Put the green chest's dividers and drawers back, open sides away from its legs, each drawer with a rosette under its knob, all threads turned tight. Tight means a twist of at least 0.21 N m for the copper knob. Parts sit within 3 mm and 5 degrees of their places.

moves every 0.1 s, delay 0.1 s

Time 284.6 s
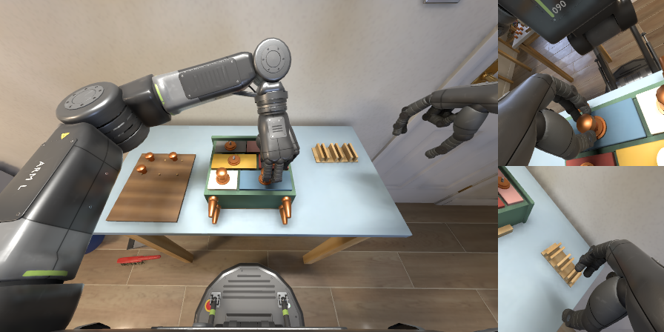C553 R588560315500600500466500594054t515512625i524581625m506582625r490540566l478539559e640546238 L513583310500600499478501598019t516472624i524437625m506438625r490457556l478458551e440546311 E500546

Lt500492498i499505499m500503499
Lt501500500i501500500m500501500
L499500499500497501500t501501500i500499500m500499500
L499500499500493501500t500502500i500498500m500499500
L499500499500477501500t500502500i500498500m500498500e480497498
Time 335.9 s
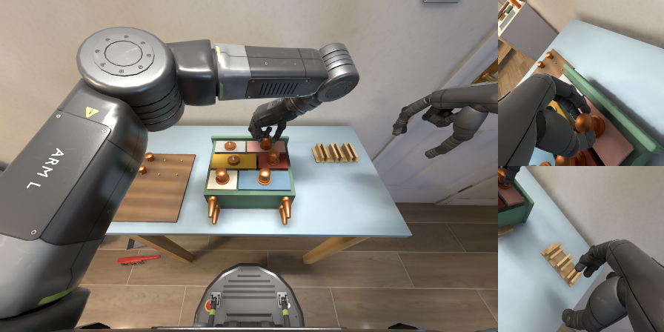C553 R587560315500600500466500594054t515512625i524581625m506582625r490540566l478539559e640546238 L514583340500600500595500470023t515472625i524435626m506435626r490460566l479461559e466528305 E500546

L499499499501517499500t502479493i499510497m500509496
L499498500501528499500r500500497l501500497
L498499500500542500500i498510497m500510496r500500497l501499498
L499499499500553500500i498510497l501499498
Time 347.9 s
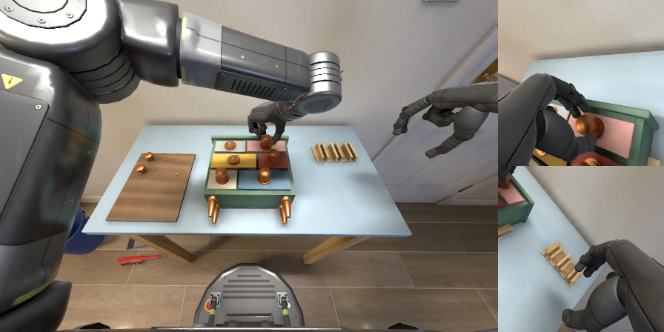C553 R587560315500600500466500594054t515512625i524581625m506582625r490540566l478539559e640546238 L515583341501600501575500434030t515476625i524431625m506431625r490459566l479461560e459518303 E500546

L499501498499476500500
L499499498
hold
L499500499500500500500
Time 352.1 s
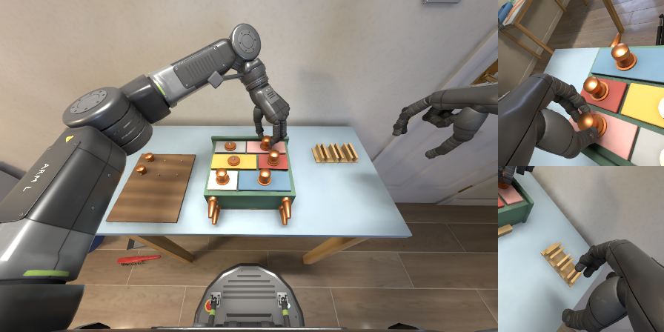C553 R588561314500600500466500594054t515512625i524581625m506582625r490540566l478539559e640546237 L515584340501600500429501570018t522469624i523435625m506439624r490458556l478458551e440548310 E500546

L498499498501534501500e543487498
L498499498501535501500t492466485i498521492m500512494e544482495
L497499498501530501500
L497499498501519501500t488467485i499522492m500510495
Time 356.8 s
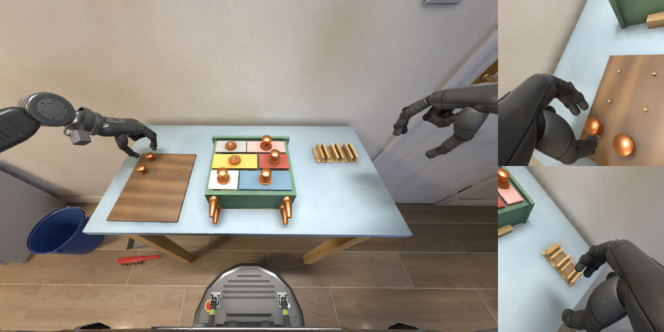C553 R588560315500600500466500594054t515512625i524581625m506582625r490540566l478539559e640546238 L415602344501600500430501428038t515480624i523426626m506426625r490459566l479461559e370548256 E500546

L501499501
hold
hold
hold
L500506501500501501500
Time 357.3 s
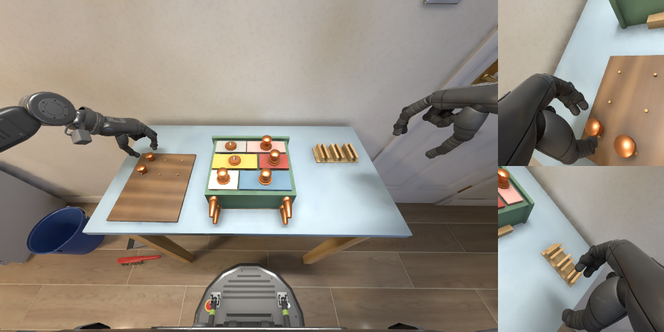C553 R588560315500600500466500594054t515512625i524581625m506582625r490540566l478539559e640546238 L415602344501600500430501428038t515480624i523426626m506426625r490459566l479461559e370548256 E500546

L501513502
L501517502
L500515501
L500509499
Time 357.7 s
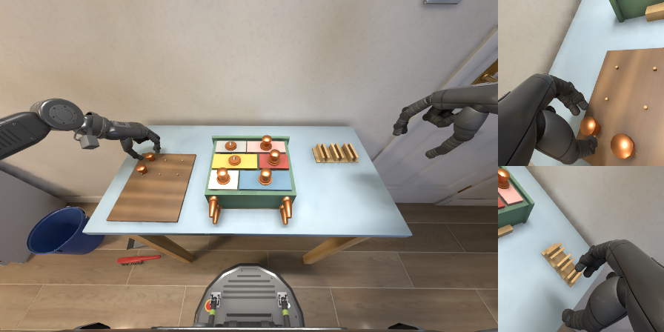C553 R588560315500600500466500594054t515512625i524581625m506582625r490540566l478539559e640546238 L415607345500600500430500429038t515480624i523426626m506426625r490459566l479461559e370549257 E500546

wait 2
L500499500
hold
Lt500495500i500506500m500505500
hold
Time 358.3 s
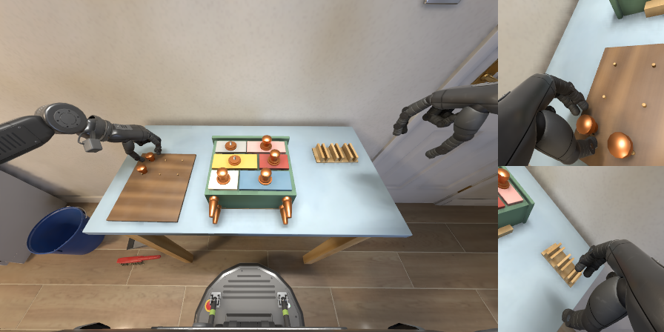C553 R588560315500600500466500594054t515512625i524581625m506582625r490540566l478539559e640546238 L415609345500600500430500429038t515480624i523426626m506426625r490459566l479461559e370549258 E500546

Li500506500m500505500
Lt500496500i500506500m500505500
Li500506500m500505500
Lt500496500i500506500m500505500
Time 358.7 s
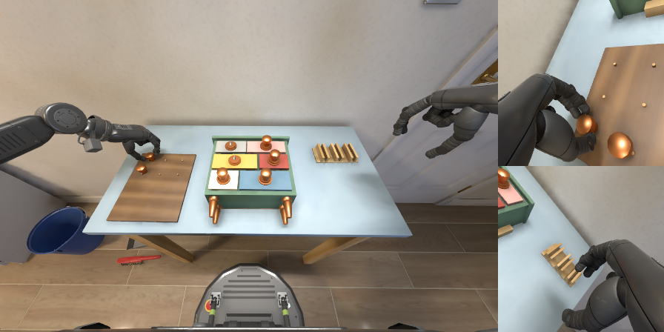C553 R588560315500600500466500594054t515512625i524581625m506582625r490540566l478539559e640546238 L415609345500600500430500429027t515475624i523434626m506433625r490459566l479461559e370549258 E500546

Lt500501500i500501499m500505500
Lm500505500
Lt501494499i500505499m500502499
Lt501487497i499507499m500502498r500500497l500500498
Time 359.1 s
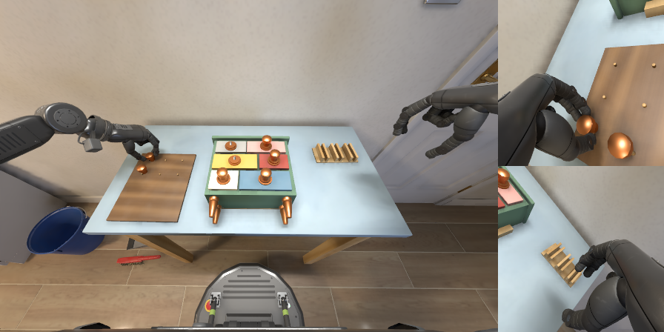C553 R588560315500600500466500594054t515512625i524581625m506582625r490540566l478539559e640546238 L415609345500600500430500429023t515476625i524437625m506438626r490459566l479461559e370549258 E500546

Lt500489498i499506499
Lt500489497m500503498r500500497l501500497
L500497499i499507498m500504498r500500497
L500493499t502489498l501499498
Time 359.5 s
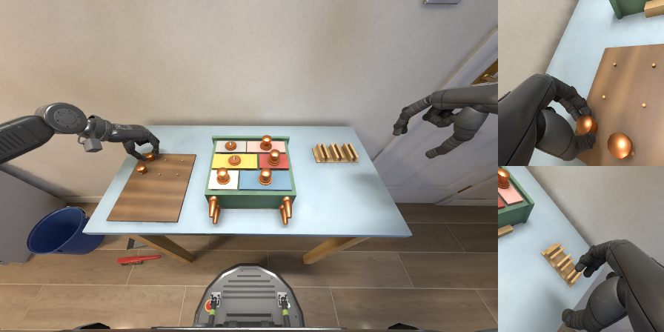C553 R588560315500600500466500594054t515512625i524581625m506582625r490540566l478539559e640546238 L415609345500600500430500429021t515473624i524438626m506437625r490459563l479460557e370549258 E500546

L500483500r500500497l500500498e500493500
L502473500500499500500l500500498
L506465498500496500500t501488497r500499497l500500498
L511461496500492500500m499505499l500499498
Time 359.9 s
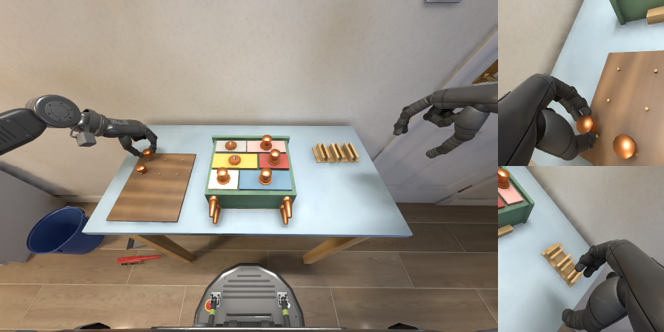C553 R588560314500600500466500594054t515512625i524581625m506582625r490540566l478539559e641546237 L416603345500600500430500429021t515473624i524438626m507437625r490460560l479460554e370547257 E500546

L517461495500487500500i499508498r500499498l500499498
L523464494500482500500t502488497r500499498
L529467492500478500500t502486496i498509497m500506497l500499499
L535469490500473500500r499499499l500499499e506481508
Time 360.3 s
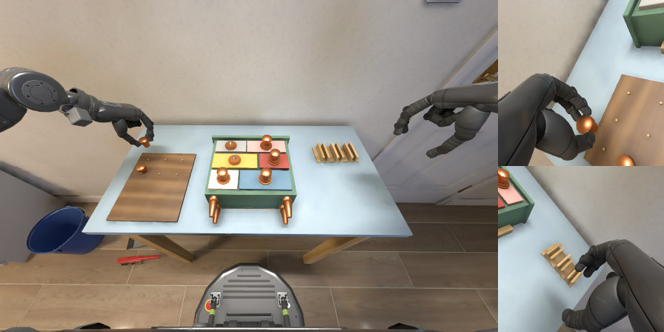C553 R588560315500600500466500594054t515512625i524581625m506582625r490540566l478539559e640546238 L422588343500600500443500418020t515473624i524438626m506437625r490458557l478459552e370543256 E500546

L541473489499469500500r499499499
L546477488499466500500t502485496m500505498
L549481487500463500500
L550485487501461500500
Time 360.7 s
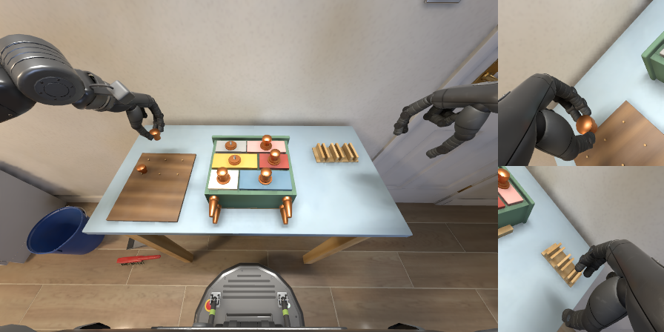C553 R588560315500600500466500594054t515512625i524581625m506582625r490540566l478539559e640546238 L438577339499600499481499402020t515473624i523438626m506438625r490457556l478458551e375534263 E500546

L552487487501459499500e553458550
L553489486500458499500
L554491485500458500500
L554495485499458500500e584463536
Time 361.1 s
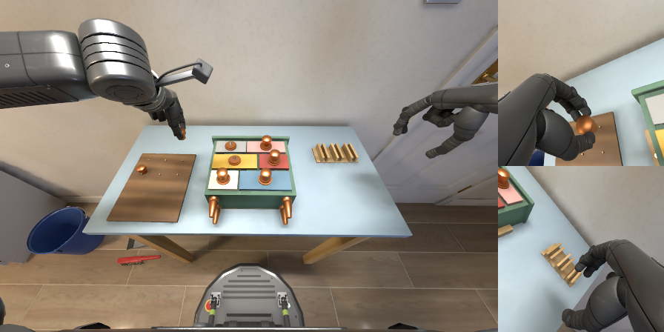C553 R588560315500600500466500594054t515512625i524581625m506582625r490540566l478539559e640546238 L459571334500600500537501407020t515473624i523438626m506438625r490457556l478458551e394519283 E500546

L553496485500459500500e589455518
L551496485500459500500e590457504
L544498487501464500500e576475501
L534501490501472499500e555493504
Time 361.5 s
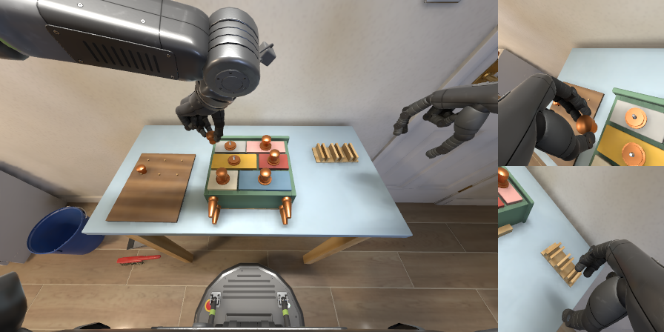C553 R588560315500600500466500594054t515512625i524581625m506582625r490540566l478539559e640546237 L481570328499600500582501443020t515473624i523438626m506438625r490457556l478458551e429502292 E500546

L521504493500483499500
L509510496499492499500
L502511498500497499500
L500507500
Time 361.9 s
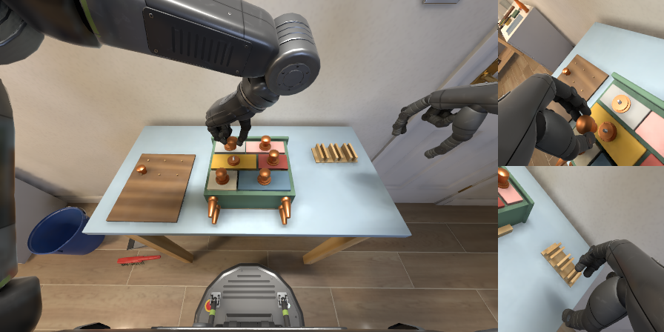C553 R587560315500600500466500594054t515512625i524581625m506582625r490540566l478539559e640546238 L491572325499600500595501468020t515473624i523438626m506438625r490457556l478458551e444502295 E500546

L500501500500500500500
hold
hold
hold
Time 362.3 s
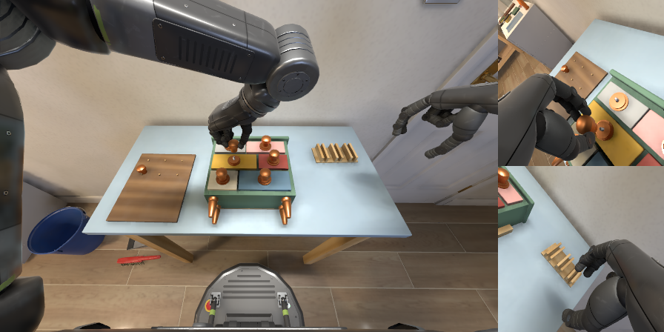C553 R588560315500600500466500594054t515512625i524581625m506582625r490540566l478539559e640546238 L492574326499600500595501469020t515473624i523438626m506438625r490457556l478458551e445503295 E500546

Lt503485496i499509497m500504499
L498499499
hold
L498499499
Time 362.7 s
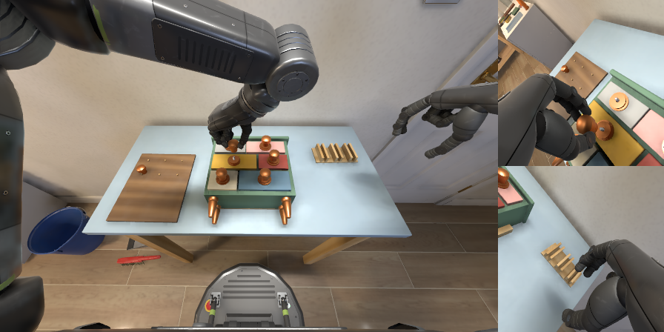C553 R588560315500600500466500594054t515512625i524581625m506582625r490540566l478539559e640546238 L491574326499600500595500469020t515473624i524438626m506437625r490457556l478458551e445503295 E500546

hold
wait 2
L498508499
L497516499501500500500
L497516499
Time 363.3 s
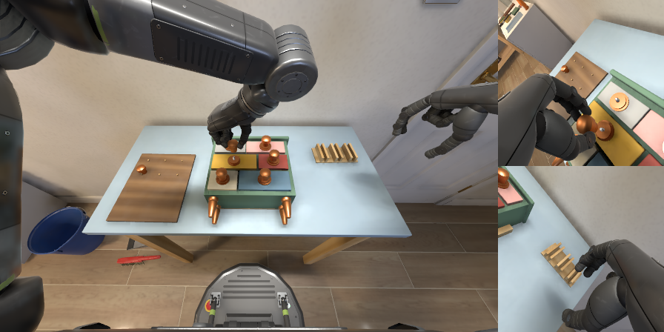C553 R588560315500600500466500594054t515512625i524581625m506582625r490540566l478539559e640546238 L491575326499600500595500469020t515473624i524438626m506437625r490457556l478458551e445503296 E500546

L498511499
L499507499
L499505499
L499506499
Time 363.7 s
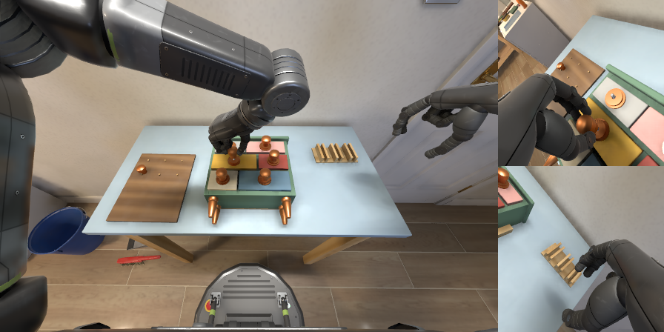C553 R588560315500600500466500594054t515512625i524581625m506582625r490540566l478539559e640546238 L491581325499600501595501469020t515473624i524438626m506437625r490457556l478458551e445506297 E500546

L499507499
hold
hold
L499500499t501486496i498510496
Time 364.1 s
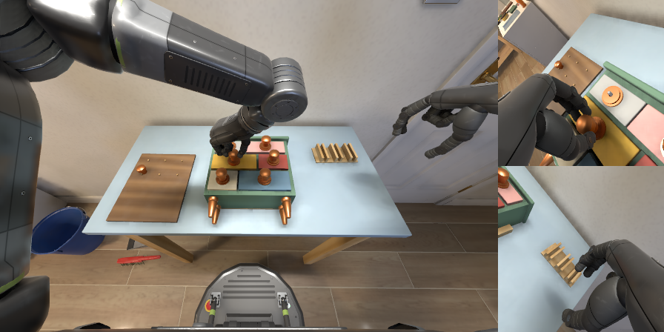C553 R588560315500600500466500594054t515512625i524581625m506582625r490540566l478539559e640546238 L491583326499600501595501469020t515473624i524438626m506438625r490457556l478458551e445507298 E500546

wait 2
L499500499500512499500t502481495i498512496m500506498
L499500500500525499500t502480494e487495496
L499500500500542500500i498513496
L499500500500555500500
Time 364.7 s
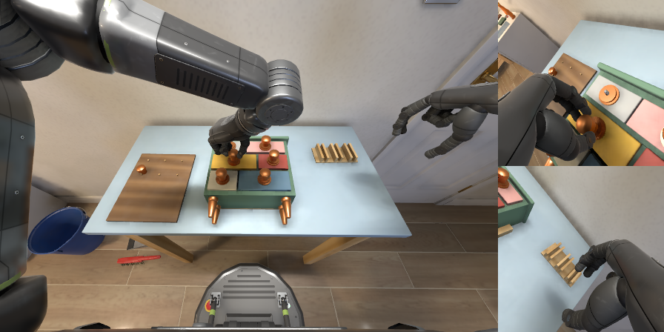C553 R587560315500600500466500594054t515512625i524581625m506582625r490540566l478539559e640546238 L491583326500600501589500454020t515473624i524438625m506438625r490457556l478458551e442506297 E500546

L499500501500562500500e450500491
L499500501500563500500
L500500500500564500500e440514488
L500500500500563499500
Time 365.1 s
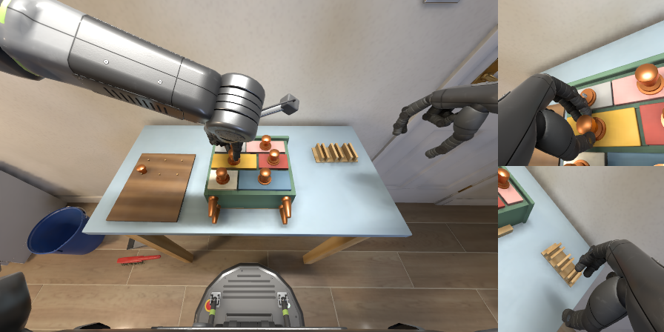C553 R588560315500600500466500594054t515512625i524581625m506582625r490540566l478539559e640546238 L491583326500600500529500404020t515473624i524439625m506438625r490457556l478458551e424506294 E500546

L500500500501556499500e452520486
L500500499501550499500e463515486
L500500499501545500500
L500500500500542500500
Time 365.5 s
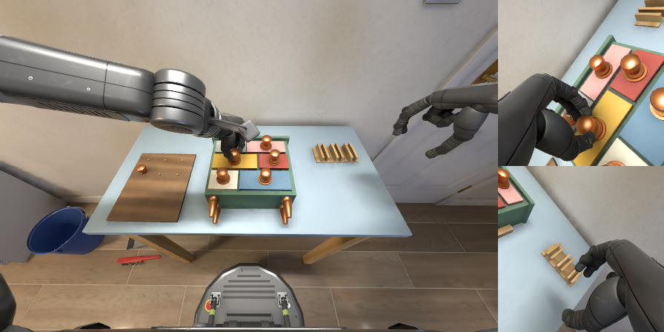C553 R588560315500600500466500594054t515512625i524581625m506582625r490540566l478539559e640546238 L492583326500600500451500413020t515473624i525439625m506438625r490457556l478458551e405513288 E500546

L500500500500539499500
L500500500500539499500t504480494e486538508
L500500499500540499500
L499500499500540500500
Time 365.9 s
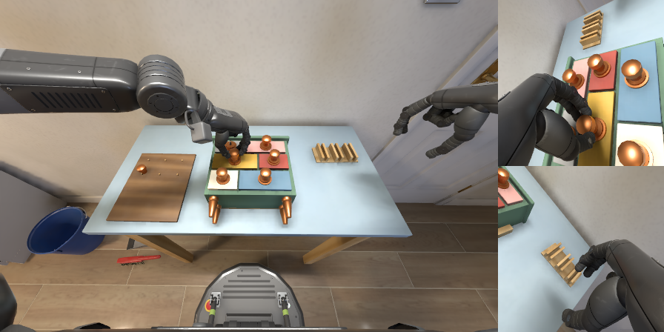C553 R588560315500600500466500594054t515512625i524581625m506582625r490540566l478539559e640546238 L492583326500600500412500453020t515473624i525439625m506438625r490457556l478458551e398523288 E500546

L499500499500542500500
L499501499499548500500e520526521
L499501498499556500500
L499501498500561500500
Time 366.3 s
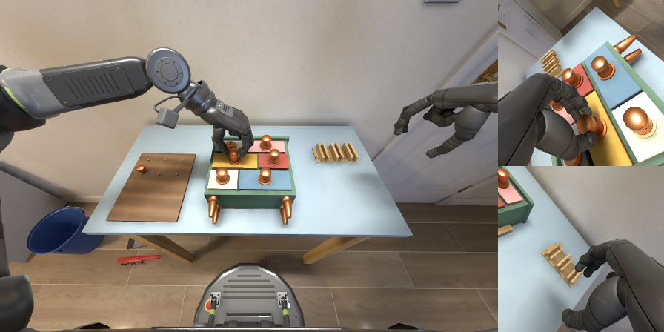C553 R588560315500600500466500594054t515512625i524581625m506582625r490540566l478539559e640546238 L492583326500600500401500511020t516473624i525439625m506438625r490457556l478458551e400536295 E500546

L499501498500562500500e548512526
L499500498500563501500
L498500498500562501500e556501520
L498500498499543501500
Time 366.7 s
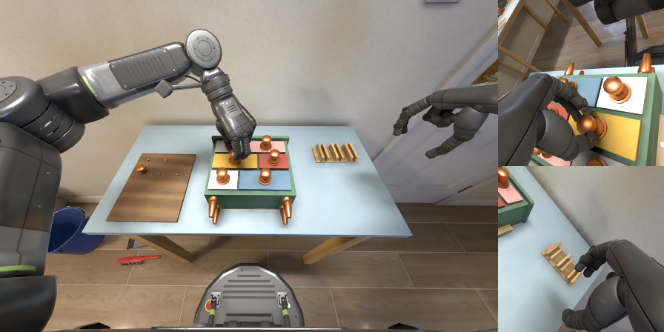C553 R588560315500600500466500594054t515512625i524581625m506582625r490540566l478539559e640546237 L492583325501600500444500583020t516473624i525439625m506438625r490457556l478458551e418542305 E500546

Lt501480495i497513495
L498500498500505501500
hold
hold
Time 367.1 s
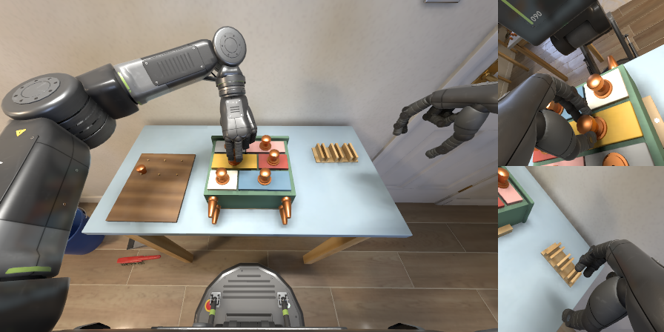C553 R588560315500600500466500594054t515512625i524581625m506582625r490540566l478539559e640546237 L492583325501600499479501598020t516473624i524439625m506438625r490457556l478458551e427542308 E500546

Lt501488497i498508498m500503499
L499500499500498501500t500498500i500501500m500501500
L499500499500495501500t500501500i500499500m500499500
L499501499500489500500t500501500i500499500m500498500
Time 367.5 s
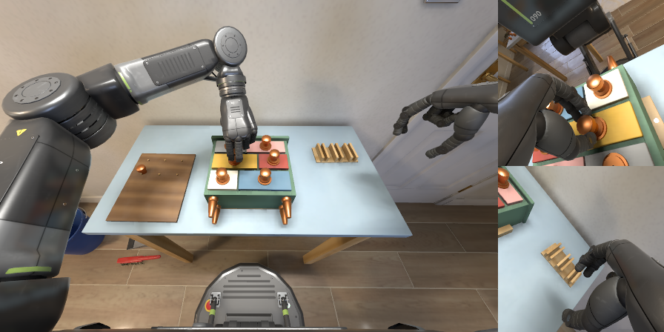C553 R588560315500600500466500594054t515512625i524581625m506582625r490540566l478539559e640546237 L492583325500600499478501598022t516475625i524438626m506438625r490457556l478458551e428542308 E500546

L499501499500471500500t500502500i500498500m500498500e475499493
L498500500500453500500t500502500i500498500m500497500
L497498500500443500500t500503500i500494500m500494500r500501502l500501502e451495481
L498498499500442500500t500501500m500495500r500501504l501502503
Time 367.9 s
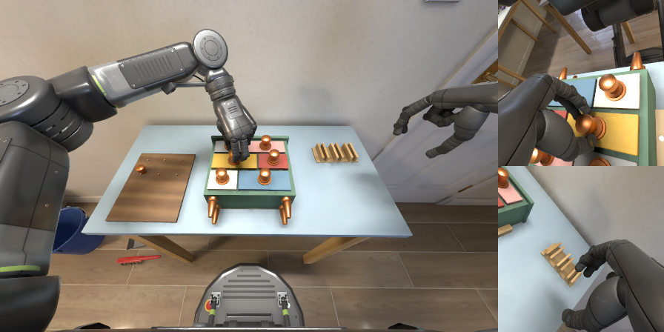C553 R588560314500600500466500594054t515512625i524581625m506582625r490540566l478539559e640546237 L492584325500600499436500577027t515477625i524435626m506435625r490457556l478458551e418542305 E500546

L499498499501442500500t500499500r501503505l501502506e457486475
L500499500501442500500r500501506l500501503
L500498500501446499500t500498500r500500504l500500502e473470475
L499498499500452499500r500499503l500500502e484465478
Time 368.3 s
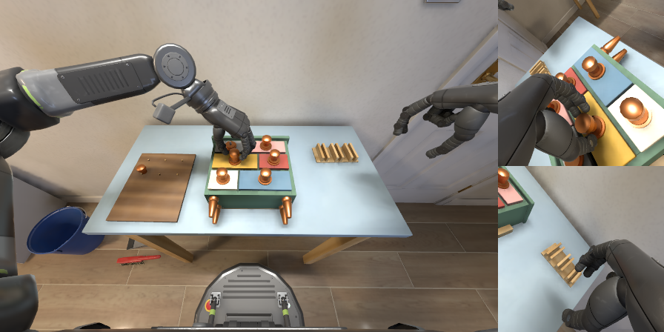C553 R588560315500600500466500594054t515512625i524581625m506582625r490540566l478539559e640546237 L492584326499600500400499507031t515477625i524431626m506431625r490460562l478460556e401537296 E500546

L499498499500457499500r500500502
L499499499500460499500r500500502e500464485
L499499499500461499500l501500502
L499499499500461500500r500500501e512472495
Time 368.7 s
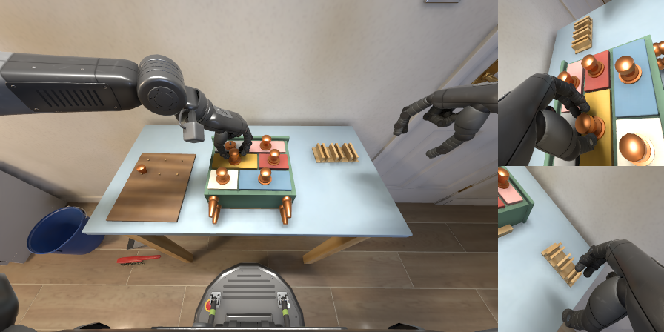C553 R588560315500600500466500594054t515512625i524581625m506582625r490540566l478539559e640546237 L492583326500600500413500450030t515476625i524431626m506431625r490459565l478460558e398523288 E500546

L499499499500459500500e514486503
L500499500500457500500
L500499501500453500500
L500498501500448500500e544477512
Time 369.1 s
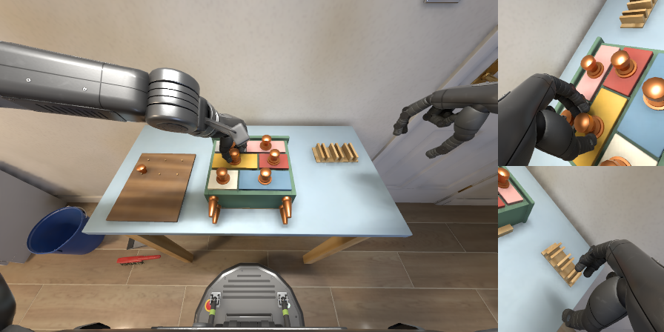C553 R588560315500600500466500594054t515512625i524581625m506582625r490540566l478539559e640546237 L492584326500600500455500411030t515476625i524431626m506431625r490459566l479460559e404515288 E500546

L499499499500444500500
L499499499500441500500e559481512
L499499500500441500500
L499499500500440500500e556493509
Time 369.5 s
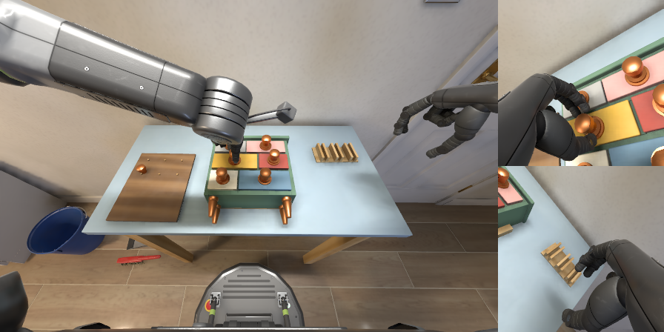C553 R588560315500600500466500594054t515512625i524581625m506582625r490540566l478539559e640546238 L492583326501600500531500405030t515476625i524431626m506431625r490459566l479460559e423507294 E500546

L499500499499441500500
L499499499499441501500
L499499498499453501500
L500500498500476500500
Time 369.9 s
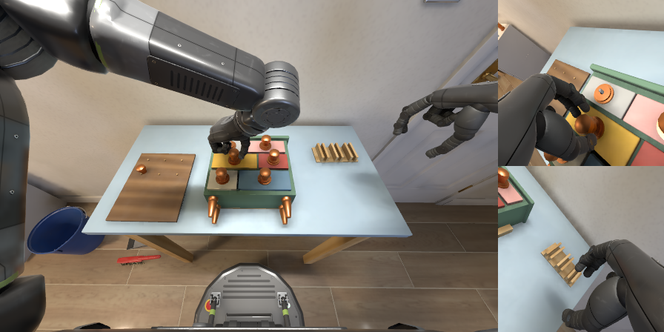C553 R588560315500600500466500594054t515512625i524581625m506582625r490540566l478539559e640546238 L491583326500600500591500458030t515476625i524431626m506431625r490459566l479460559e442506297 E500546

hold
hold
hold
Lt500495500i500504500m500503500
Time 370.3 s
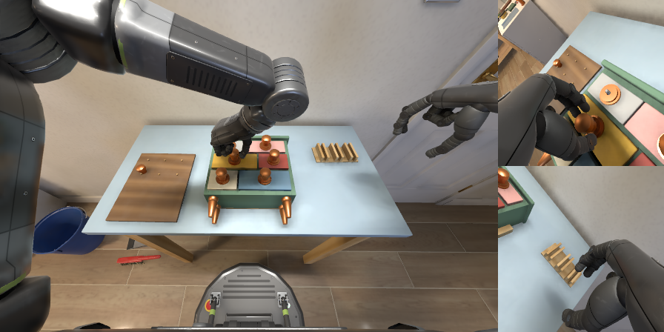C553 R587560315500600500466500594054t515512625i524581625m506582625r490540566l478539559e640546238 L492583326500600500595500469030t515476625i524431626m506431625r490459566l479460559e446507298 E500546

L499499500t500493500i500507500m500505500
Lm500505500
L499499499500501500500t500499500i500507500m500506500
L499499499500503500500t500491497i499504498m500503498e502495497
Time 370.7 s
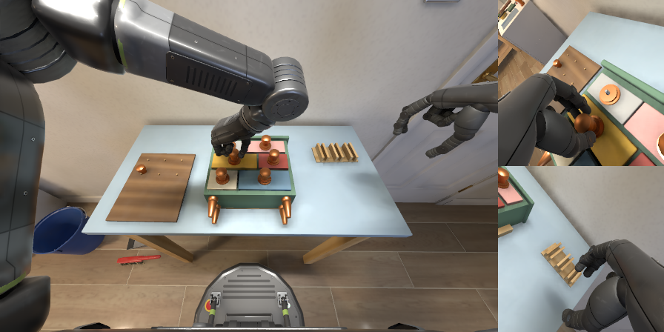C553 R588560315500600500466500594054t515512625i524581625m506582625r490540566l478539559e640546238 L492583326500600500595500469023t515472625i524436626m506434626r490459566l479460559e445507298 E500546

L499499499500507500500t501483495i498507497m500506497r500500497l500500498e499495497
L499499499500517500500t502476492i498509496m499508496
L499499499500528500500t501478493r500500497l501500497
L499499499500543500500i498511497r500500497
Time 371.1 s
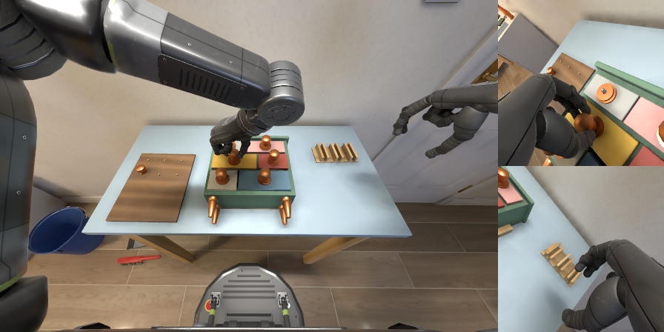C553 R588560315500600500466500594054t515512625i524581625m506582625r490540566l478539559e640546238 L491584326500600500589500454020t516470624i524436625m506435625r490459563l479460558e444506298 E500546

L498499499500554500500m500509496l501499498e460497493
L498499499500559499500r500500497l500500498
L499499500500561499500e444507489
L499499500500562500500m500509497r500500497l500500498
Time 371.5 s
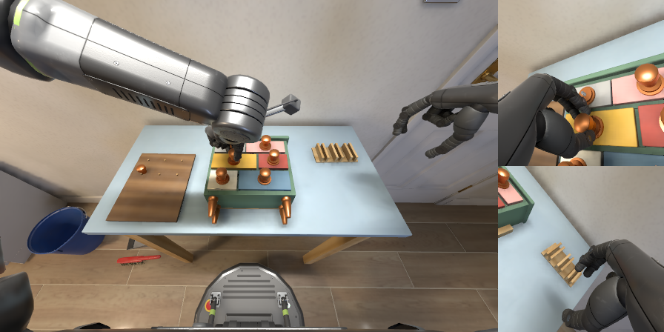C553 R587560315500600500466500594054t515512625i524581625m506582625r490540566l478539559e640546238 L491584326500600499533499405020t515471624i524436626m506435625r490460560l479460555e429506295 E500546

L499499499501560500500
L499499499501555499500r500499498l500499498e452519485
L499499500500549499500
L499499500500544500500
